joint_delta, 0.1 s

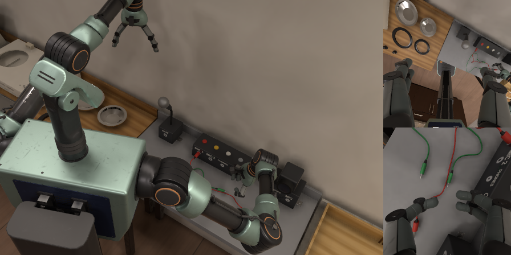R joints -7 55 92 74 -77 -14, 422 -438 83, 13 33 -93, 96 19 20, 30, tips 0 -24 130, 12 23 131, -12 22 131. L joints 111 -21 4 8 -113 113, 623 10 535, 0 0 -100, 0 -100 0, 126, tips 0 75 145, 12 -74 147, -12 -74 147. Torso joints 870. Base. Camera -461 -329 1327, 68 7 -73, 17 -98 7

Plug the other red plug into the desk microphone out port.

R484522500471495588500t500500500i500500500m500500500 L499500502500499500500 B500500500
